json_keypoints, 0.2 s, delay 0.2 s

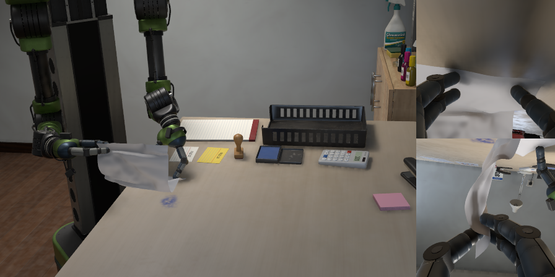R 585 -209 142, 70 71 1, -70 69 -20, 0, tips 0 -5 145, 12 2 147, -12 3 147. L 583 -35 20, 35 -52 -78, 77 64 -8, 63, tips 0 41 146, 12 -40 147, -12 -39 146. Camera 1964 -700 714, -80 48 -36, 53 84 -6
{"right": {"points": [500.9, -294.7, 141.6, 592.0, -216.1, 144.3, 578.1, -202.3, 140.3], "thumb": [0.0, -4.7, 144.9], "index": [11.5, 1.5, 146.6], "middle": [-11.5, 3.2, 147.3]}, "left": {"points": [541.5, 27.0, 113.8, 615.2, -8.3, 16.5, 551.2, -61.5, 23.2], "thumb": [0.0, 40.7, 145.9], "index": [11.5, -40.2, 146.8], "middle": [-11.5, -39.5, 146.5]}}

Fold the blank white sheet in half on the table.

{"right": {"points": [481.4, -277.9, 140.9, 573.9, -200.9, 145.5, 561.1, -187.7, 137.6], "thumb": [0.0, 9.9, 137.3], "index": [11.5, -10.9, 140.3], "middle": [-11.5, -10.4, 141.0]}, "left": {"points": [542.1, 26.8, 109.6, 615.3, -8.1, 11.7, 551.0, -61.3, 18.5], "thumb": [0.0, 41.9, 146.2], "index": [11.5, -38.4, 146.8], "middle": [-11.5, -39.8, 146.5]}}
